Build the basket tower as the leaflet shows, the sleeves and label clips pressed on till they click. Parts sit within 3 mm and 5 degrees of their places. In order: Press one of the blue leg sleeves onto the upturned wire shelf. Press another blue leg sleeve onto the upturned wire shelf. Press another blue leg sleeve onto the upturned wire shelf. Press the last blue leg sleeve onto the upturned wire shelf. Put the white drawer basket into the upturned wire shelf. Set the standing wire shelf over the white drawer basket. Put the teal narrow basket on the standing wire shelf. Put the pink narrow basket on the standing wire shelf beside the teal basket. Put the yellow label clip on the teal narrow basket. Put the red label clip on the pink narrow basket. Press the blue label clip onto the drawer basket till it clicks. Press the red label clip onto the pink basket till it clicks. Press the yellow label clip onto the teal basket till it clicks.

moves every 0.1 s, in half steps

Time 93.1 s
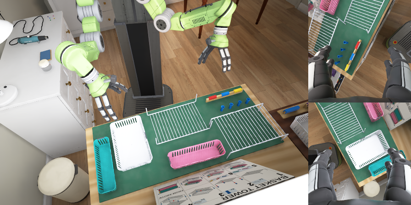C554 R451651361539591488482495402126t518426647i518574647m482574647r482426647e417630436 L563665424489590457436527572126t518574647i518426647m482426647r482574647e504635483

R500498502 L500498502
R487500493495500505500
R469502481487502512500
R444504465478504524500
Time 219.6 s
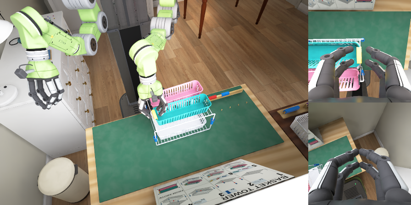C554 R400623343494585448401500512000t519492646i518505646m482506646r482493646e411625428 L488658354505596471403498477027t518522646i518478647m482478647r482522646e500621444

L503458507476538499500
L503462507470544498500
L503466505470540498500
L503476505476530497500
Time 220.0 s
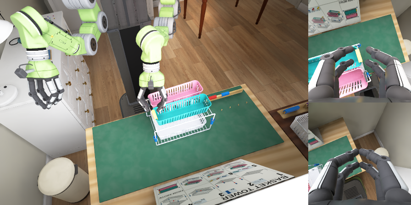C554 R400623343494585448401500512000t519492646i518505646m482506646r482493646e411625428 L488649354496588453400498506027t518522646i518478646m482478647r482522646e503627452

L502484502484520499500
hold
hold
L502498502500500500500
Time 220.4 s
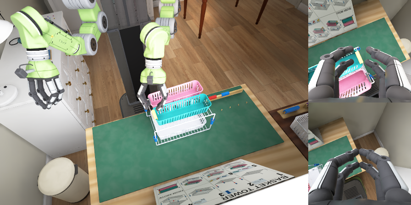C554 R400623343494585448401500512000t519492646i518505646m482506646r482493646e411625428 L488648354492585448401500515027t518522646i518478646m482478647r482522646e504629455

hold
R501494504 L502494502
R501484504m500497498e500484500 L502484502e498506489
R502472502r500503498e500474500 L500472502e498496489
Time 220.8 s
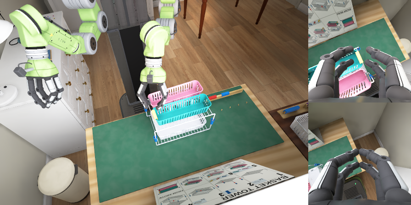C554 R400621343494585448401500512000t519492646i518505646m482506646r482493646e411624428 L488645354492585447401500515027t518522646i518478646m482478647r482522646e504629454

R500470502e500470498 L502470502e499480496
R500480502e500482500 L500480502e500480500
Rr500503499e500494498 L501494504
hold
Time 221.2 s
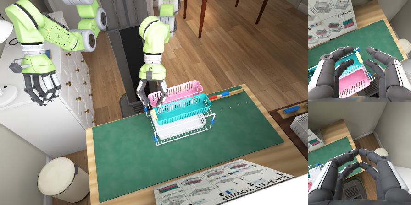C554 R400618343494585448401500512000t519492646i518505646m482506645r482493645e411620428 L488642354492585448401500515027t518522646i518478646m482478647r482522646e504626454

Re500500498 Le500500500
hold
hold
R501498504 B496503500
B486509500
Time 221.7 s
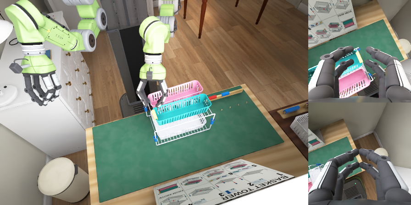C554 R400618343494585448401500512000t519492646i518505646m482506645r482493646e411620429 L488642354492585448401500515027t518522646i518478646m482478647r482522646e504626454

B474518500
B463527500
Rm500496499 B455533500
B450536500
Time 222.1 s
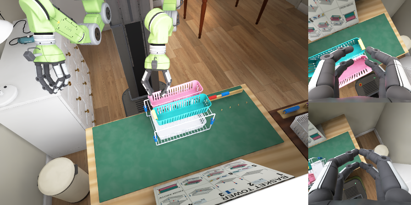C554 R406618359494585448401500512000t519492646i518505646m482506645r482493646e417620446 L494642370492585448401500515027t518522646i518478646m482478647r482522646e510626471

B450536500
B453535500
B459530500
B468523501
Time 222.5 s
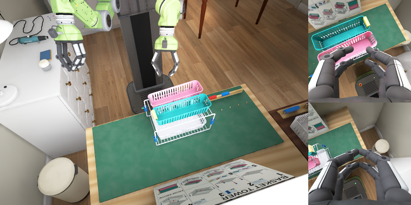C554 R415617383494585447401500512000t519492646i518505646m482505646r482492646e425620468 L502642394492585447401500515027t518522646i518478646m482478647r482522646e518626493

B479515501
R497502495 L497502495 B490507500
hold
hold
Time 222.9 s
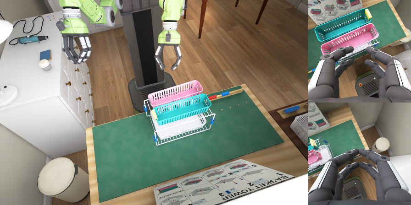C554 R417617390494585447401500512000t519492646i518505646m482505646r482492646e427620474 L505642401492584447401500515027t518522646i518478646m482478647r482522646e520626500

hold
hold
hold
hold
